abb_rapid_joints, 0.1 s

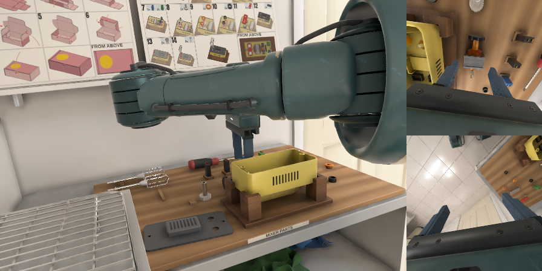R joints 133 15 -101 80 -49 98 -115, 416 -27 1236, 0 0 -100, 0 100 0, 110. L joints 79 75 -78 108 -92 92 145, 411 380 972, 0 0 -100, 92 39 0, 62. Torso joints 410. Base. Camera -270 352 1213, 95 18 -25, 16 -98 -9
T_ROB_R: MoveAbsJ [132.9,14.5,-100.9,80.5,-49.3,97.9,-115.2], vmax, fine, tool0;
T_ROB_R: g_MoveTo 110.0;
T_ROB_L: MoveAbsJ [79.3,75.4,-78.5,107.9,-92.1,91.6,145.2], vmax, fine, tool0;
T_ROB_L: g_MoveTo 61.8;
Set_torso [409.9];
Set_base [0.0,0.0,0.0];

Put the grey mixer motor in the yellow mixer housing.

T_ROB_L: MoveAbsJ [78.7,75.4,-78.6,108.0,-92.5,91.1,151.9], vmax, fine, tool0;
Set_base [0.1,0.0,0.0];
